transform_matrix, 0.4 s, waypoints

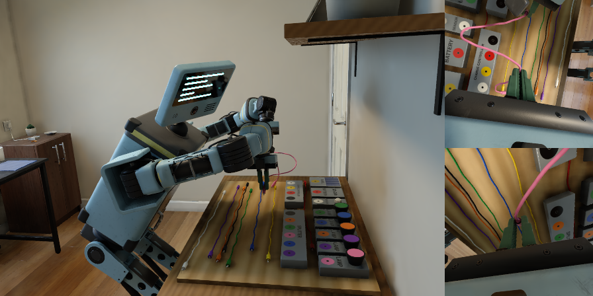R 465 25 125, 6 -13 -99, 99 -13 8, 11. L 459 219 220, 1 -50 -86, -100 -1 0, 3. Base. Camera 587 -1313 631, -20 95 -25, 98 19 -6
right matrix: 0.138 0.989 0.061 0.465 0.983 -0.130 -0.127 0.025 -0.118 0.077 -0.990 0.125; gripper: 0.011
left matrix: 0.008 -1.000 0.009 0.459 -0.863 -0.011 -0.504 0.219 0.504 -0.003 -0.863 0.220; gripper: 0.003
base: 0.000 0.000 0.000

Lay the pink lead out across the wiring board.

right matrix: 0.067 0.997 0.023 0.468 0.894 -0.050 -0.445 -0.131 -0.442 0.050 -0.895 0.112; gripper: 0.000
left matrix: 0.008 -1.000 0.010 0.461 -0.863 -0.011 -0.506 0.148 0.506 -0.005 -0.863 0.149; gripper: 0.000
